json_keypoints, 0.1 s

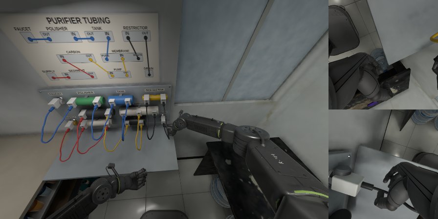R 598 -8 124, 37 83 -42, -10 -41 -91, 10, tips 14 23 90, 15 56 91, 6 36 60, -9 35 52, -19 34 47. L 320 85 150, 46 -89 8, -1 8 100, 14, tips 14 -21 90, 14 -58 91, 5 -36 62, -8 -34 55, -18 -33 50. Base. Head 0 44. Camera 140 2 745, 72 0 -69, 0 -100 0
{"right": {"points": [554.2, -108.1, 174.3, 600.0, -2.2, 138.0, 596.9, -14.5, 110.7], "thumb": [14.1, 23.3, 90.4], "index": [14.6, 56.4, 91.0], "middle": [5.5, 35.6, 60.0], "ring": [-8.9, 34.6, 52.0], "little": [-18.8, 34.0, 46.7]}, "left": {"points": [265.9, 191.9, 140.5, 320.4, 86.9, 166.6, 320.6, 84.1, 132.7], "thumb": [14.2, -20.7, 90.4], "index": [14.1, -58.4, 91.3], "middle": [5.0, -36.3, 62.3], "ring": [-8.1, -33.7, 55.3], "little": [-17.8, -32.9, 49.6]}, "base": [0.0, 0.0, 0.000], "head": [-0.001, 0.759]}

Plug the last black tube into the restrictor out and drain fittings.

{"right": {"points": [492.9, -144.2, 177.8, 537.5, -32.5, 161.9, 534.5, -41.8, 127.8], "thumb": [14.1, 20.3, 90.4], "index": [13.6, 58.4, 91.0], "middle": [5.3, 36.5, 62.4], "ring": [-8.9, 34.6, 54.0], "little": [-18.5, 34.1, 46.7]}, "left": {"points": [262.6, 191.0, 141.5, 317.1, 85.9, 167.8, 317.4, 83.1, 133.7], "thumb": [13.9, -20.4, 90.3], "index": [14.2, -58.5, 91.4], "middle": [5.0, -36.8, 62.0], "ring": [-8.1, -33.7, 55.4], "little": [-17.2, -33.0, 49.1]}, "base": [-0.2, 0.0, 0.000], "head": [-0.003, 0.760]}
